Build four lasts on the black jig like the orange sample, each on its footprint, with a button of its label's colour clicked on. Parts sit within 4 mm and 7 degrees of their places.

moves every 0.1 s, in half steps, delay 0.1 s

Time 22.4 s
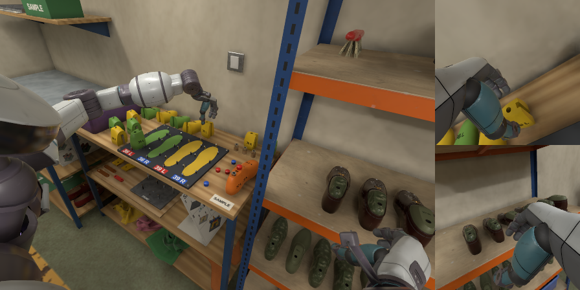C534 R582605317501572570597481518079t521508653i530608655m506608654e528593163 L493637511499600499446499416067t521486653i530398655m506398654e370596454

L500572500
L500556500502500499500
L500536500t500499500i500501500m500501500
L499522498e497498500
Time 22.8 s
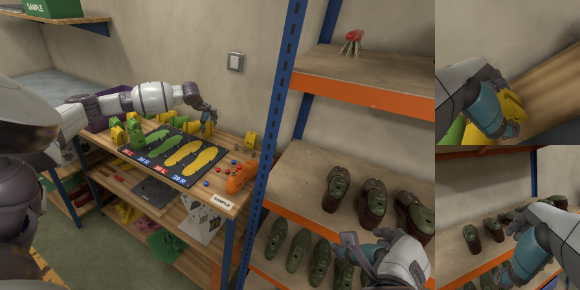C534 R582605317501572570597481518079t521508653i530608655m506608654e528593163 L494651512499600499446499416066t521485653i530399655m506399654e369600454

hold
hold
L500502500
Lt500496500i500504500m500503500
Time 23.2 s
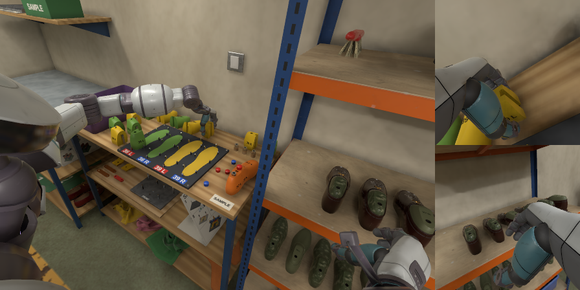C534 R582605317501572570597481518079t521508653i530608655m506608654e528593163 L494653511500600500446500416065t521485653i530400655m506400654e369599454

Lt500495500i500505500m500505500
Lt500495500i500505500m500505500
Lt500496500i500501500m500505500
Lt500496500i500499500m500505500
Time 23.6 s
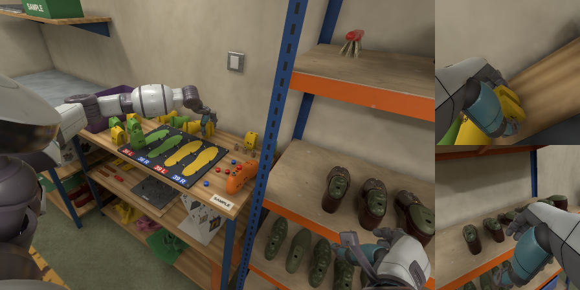C534 R582605317501572570597481518079t521508653i530608655m506608654e528593163 L494654512500600500446500416056t521480653i530404655m506404654e369599454

Lm500505500
Lt500502500m500505500
Lm500505500
Lt501490499i500507499m500502499
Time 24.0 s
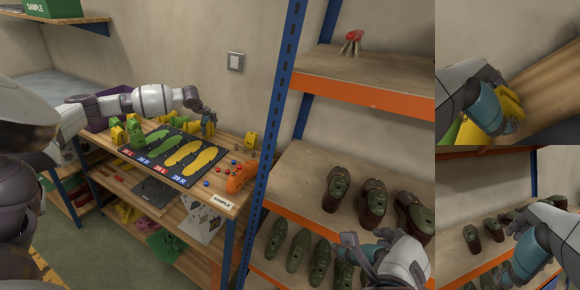C534 R582605317501572570597481518079t521508653i530608655m506608654e528593163 L494654511500600500446500416052t521478653i530403655m506410654e369599454

Lt502468493i499520496m500508497
Lt505451484i499531492m501514495
Lt505448480i500534490m501517494
Lt506448479i500536489m501520493
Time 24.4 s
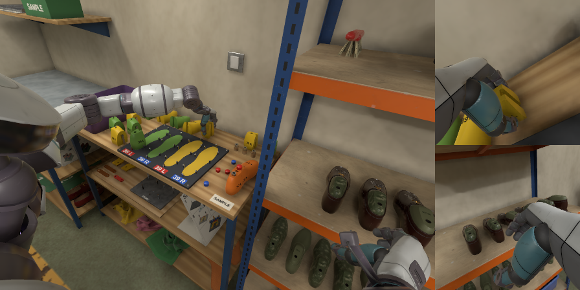C534 R582605317501572570597481518079t521508653i530608655m506608654e528593163 L494654511500600500446500416046t521475653i529406654m506411654e369599454

Li499537489
Li499537489
hold
hold
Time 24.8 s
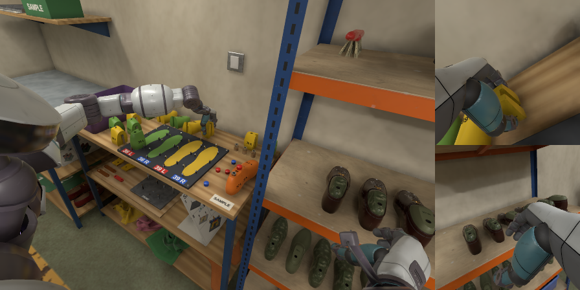C534 R582605317501572570597481518079t521508653i530608655m506608654e528593163 L494654512500600500446500416045t521474653i529406654m506412654e369599454

hold
hold
L500498500
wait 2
L498476497
L496454491500494500500
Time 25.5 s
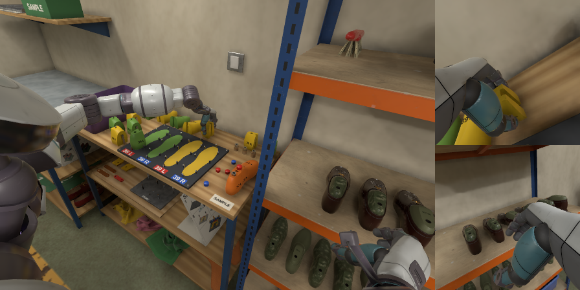C534 R582605317501572570597481518079t521508653i530608655m506608654e528593163 L494653512499600500446500416045t521474653i530406654m506412654e369599454

L482434471500480500500
L468434447500464500500
L453452426500450500500
L446478413500440500500
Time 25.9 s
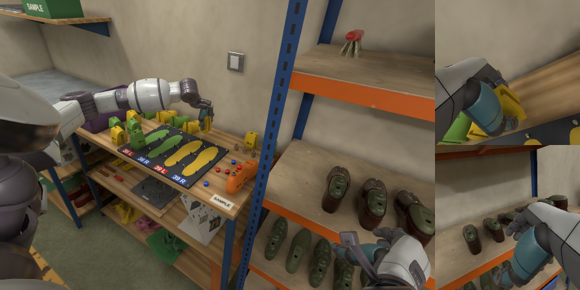C534 R582605317501572570597481518079t521508653i530608655m506608654e528593163 L489641504500600500462500408045t521474653i530406654m506412654e366596454

L443498408498436501500e489496498
L444500410498436501500
L441500409500436503500
L444502412500438503500
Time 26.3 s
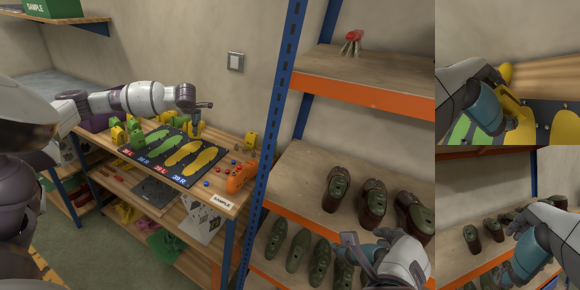C534 R582605317501572570597481518079t521508653i530608655m506608654e528592163 L477640486502600500505500400045t521474653i530406654m506412654e362595453

L457500432498452504500
L473500455498468504500
L483502468498478504500e512498504
L485502471498480504500e507474507
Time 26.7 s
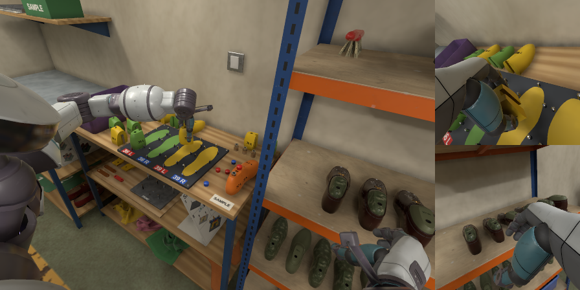C534 R582605317501572570597481518079t521508653i530608655m506608654e528593163 L469640474501600501535501406045t521474653i530406654m506412654e363598453

L484498470498480501500e506452508
L484498470498480501500e501440509
L481500469498480501500e507438507
L481500469498478501500e505440507
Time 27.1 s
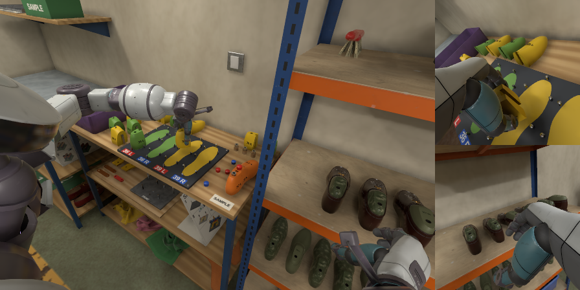C534 R582605317501572570597481518079t521508653i530608655m506608654e528593163 L466640468500600501548501412045t521474653i530406654m506412654e365590454

L481498469498478501500e508446504
L481498469498478501500e510450503
L481498469498480501500e511450502
L480500468498478501500e511454502
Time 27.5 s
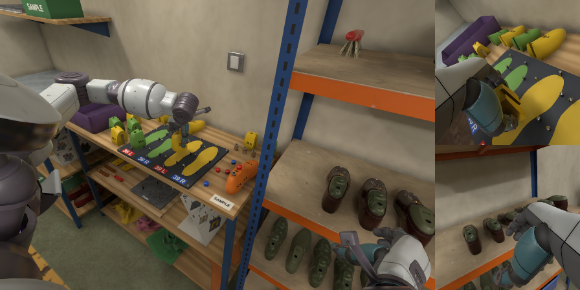C534 R582605317501572570597481518079t521508653i530608655m506608654e528592163 L462640462500600501561501421045t521474653i530406654m506412654e366578455

L476498458498472501500e511452502
Re500496500 L469498449498464501500e514448500
L467502445500462500500e513454498
L476514458498472501500e512474499
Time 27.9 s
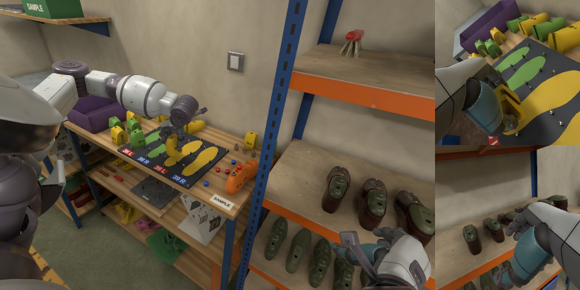C534 R582605317501572570597481518079t521508653i530608655m506608654e528593163 L456640453500600501576501436045t521474653i530406654m506412654e367569455

L487520475498482501500e508494501
L495516489
hold
L500498500
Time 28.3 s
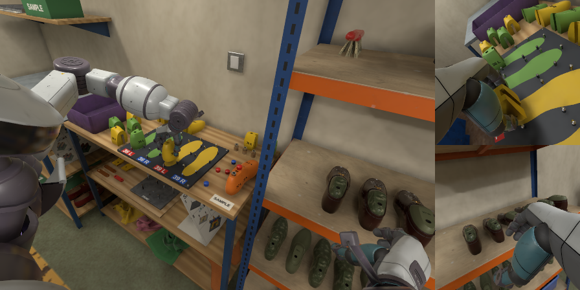C534 R582605317501572570597481518079t521508653i530608655m506608654e528593163 L453644448500600501583501445045t521474653i530406654m506412654e369566455

hold
hold
L500510500
L500522500
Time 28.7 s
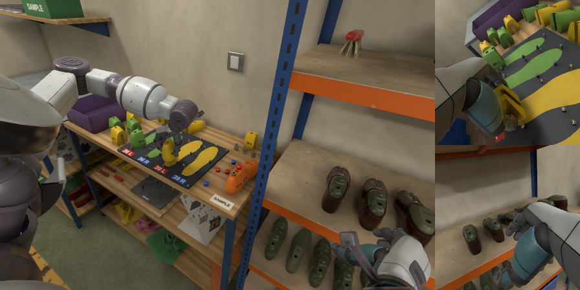C534 R582605317501572570597481518079t521508653i530608655m506608654e528593163 L453643448500600501583501444045t521474653i530406654m506412654e369566455

L500526500
L500522500
L500518500
L500514500
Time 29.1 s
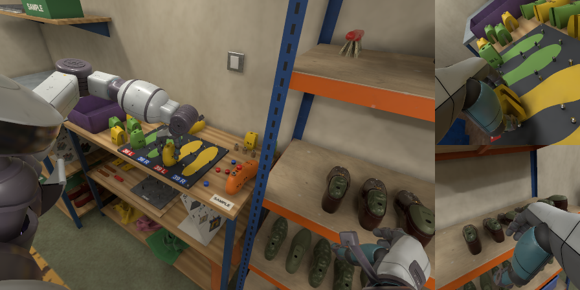C534 R582605317501572569597481518079t521508653i530608655m506608654e528593163 L453648448499600501583501444045t521474653i530406654m506412654e370567456

hold
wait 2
L500502500t504459487i500528493m500515496
Lt501486498i500510499m500505499
Lt500501500i499500500m501500500
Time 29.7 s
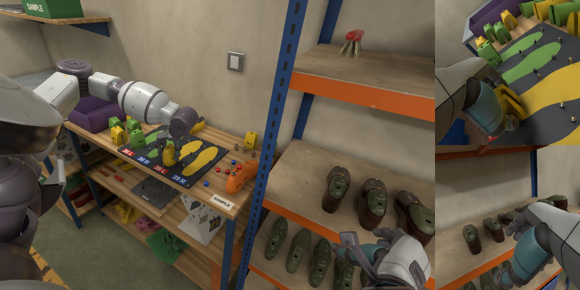C534 R582605317501572570597481518079t521508653i530608655m506608654e528593163 L453650448500600501583501444045t521474653i530406654m506412654e370568456

Li500499500m500499500
L498502501i500499500
L498496501t500499500i500499500m500499500
L500476500t500502500i500497500m500497500
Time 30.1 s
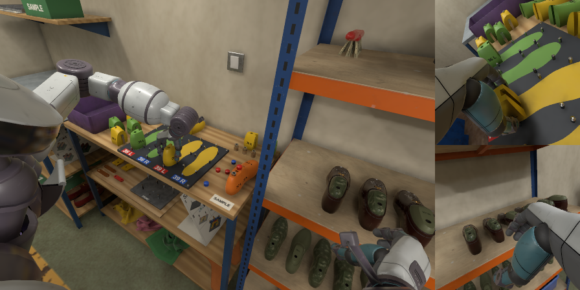C534 R582605317501572570597481518079t521508653i530608655m506608654e528593163 L453650448500600501583501444050t521477653i530404654m506410654e370568456

L501454502t500504500i500495500m500495500
L504432512t500508500i500493500m500493500e492470496
L504420524t500502500i500498500m500498500e493446493
L513434557500500503500t500502500i500497500m500497500e503444493
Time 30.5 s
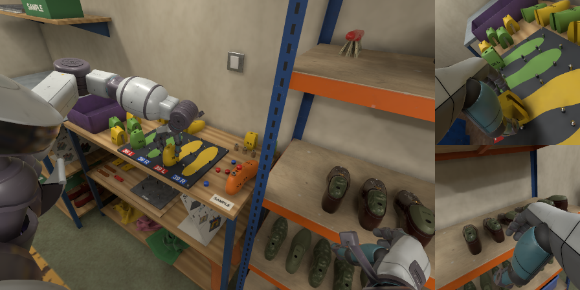C534 R582605317501572570597481518079t521508653i530608655m506608654e528592163 L453642449500600501583501444059t521481653i530399654m506405654e369566455

L523466596501500504500i500499500e515464497
L531492625503500505500t500504500i500495500m500494500
L533500635505500507500t500501500i500499500m500498500
L531504635505500507500t500504500i500497500m500496500
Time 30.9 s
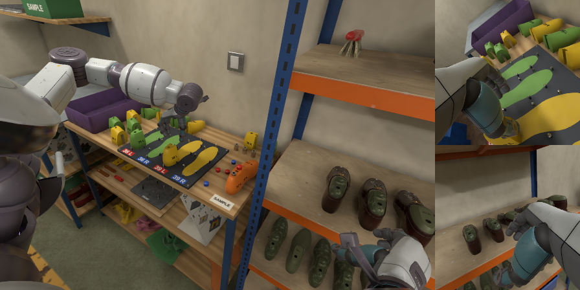C534 R582605317501572570597481518079t521508653i530608655m506608654e528592163 L457633466498600501583503444065t521484653i530396654m506401655e371558454

L532500634506500505500t500501500i500499500m500499500e551490503
L531500632508500504500t500504500i500496500m500496500e557486502
L532500634508500504500t500501500i500499500m500499500
L529502629506500505500t500504500i500497500m500496500
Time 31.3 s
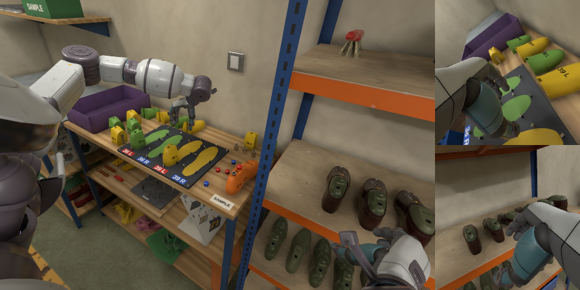C534 R582605317501572569597481518079t521508653i530608655m506608654e528592163 L463633494493600503583508445071t521486653i530393655m506397654e381556455

L528502620t500501500i499500500m500499500
L522504594507500503500t500504500i500497500m500496500e558504499
L515502567t500505500i500497500m500496500e542500497
L509500538i500498500m500496500
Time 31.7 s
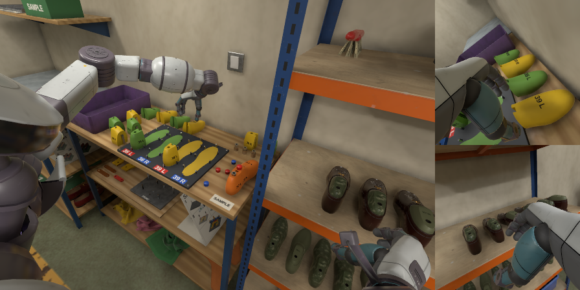C534 R582605317501572569597481518079t521508653i530608655m506608654e528593163 L469633517490599504583511446076t521489653i530391655m506394654e395556455

Li500501500
hold
Li500502500
Li500501500
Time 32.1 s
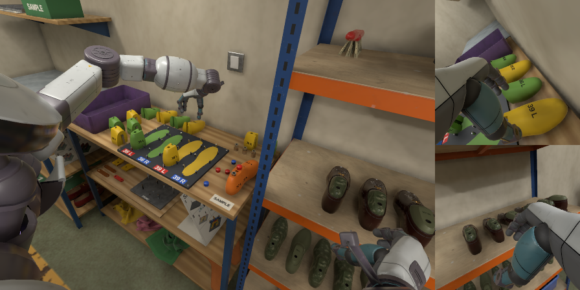C534 R582605317501572570597481518079t521508653i530608655m506608654e528592163 L470633522489599506583512446083t521493653i530390655m506391654e398556455

L500512500
L500530500
L500554503
L500574503
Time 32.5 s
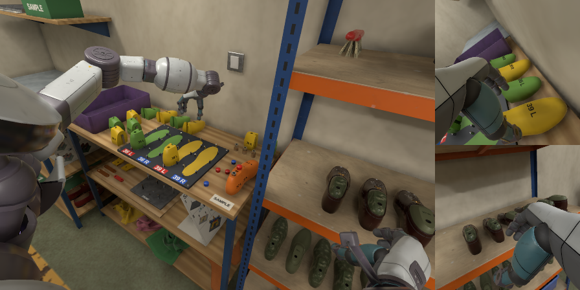C534 R582605317501572570597481518079t521508653i530608655m506608654e528592163 L470635522489599507583512446083t521494653i530390655m506391654e398558455

L501580502t501498500i500502500m500501500e516526501
L500572500t501491500i500506500m500503500
L502548499t500498500i500502500m500501500
L499528498t500501500i500499500
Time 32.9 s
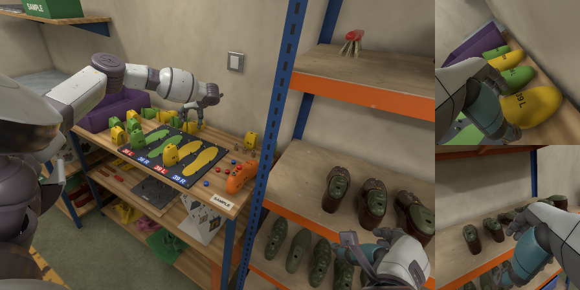C534 R582605317501572569597481518079t521508653i530608655m506608654e528593163 L470650523489599506583513446078t522491653i530393655m506392654e401563456

L500512500
hold
hold
Li500501500
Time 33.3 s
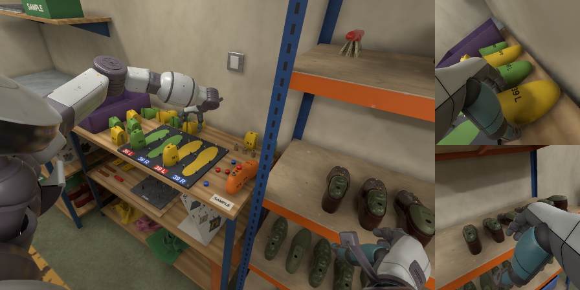C534 R582605317501572570597481518079t521508653i530608655m506608654e528592163 L470654523489599507583512446079t521491653i530392655m506392654e401565456

Lt500497500i500504500m500504500
Lt500495500i500505500m500505500
Li500505500m500505500
Lt500496500i500501500m500501500
Lt500489500i500507500m500503500
